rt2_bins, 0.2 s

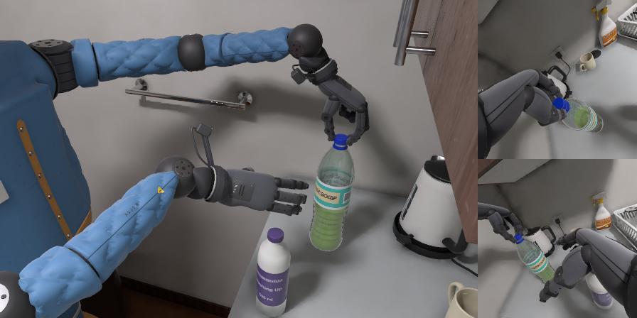R 557 217 280, 16 84 -51, 98 -19 0, 96, tips 17 -13 122, 29 106 123, 6 107 125, -18 107 121. L 668 378 325, -1 1 -100, -100 -3 1, 22, tips 17 -27 124, 25 -66 125, 6 -66 124, -14 -43 56. Camera 683 -384 717, -27 81 -53, 95 32 0

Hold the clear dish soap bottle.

0 128 128 128 128 128 128 0 128 128 128 128 128 128 128 128 128 128 128 128 128 128 129 128 128 65 235 128 128 128 128 128 128 128 128 128 128 128 128
